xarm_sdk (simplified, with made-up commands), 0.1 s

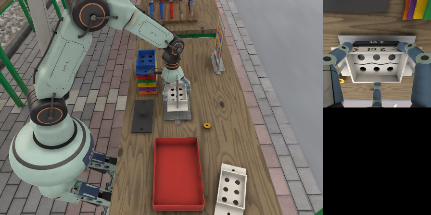R 408 219 75, 0 0 -100, 50 87 0, 112, tips 0 -65 148, 52 25 147, -60 34 147. Base. Camera 406 -568 823, -5 68 -73, 100 1 -5
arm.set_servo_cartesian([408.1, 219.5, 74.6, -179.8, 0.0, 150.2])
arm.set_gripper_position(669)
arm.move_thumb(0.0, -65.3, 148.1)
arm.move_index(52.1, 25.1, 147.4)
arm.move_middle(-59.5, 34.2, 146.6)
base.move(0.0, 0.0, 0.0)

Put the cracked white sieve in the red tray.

arm.set_servo_cartesian([408.1, 219.5, 115.6, -179.9, 0.0, 150.2])
arm.set_gripper_position(579)
arm.move_thumb(0.0, -59.6, 149.4)
arm.move_index(40.2, 24.1, 147.4)
arm.move_middle(-41.3, 24.2, 148.4)
base.move(0.1, 0.0, 0.0)
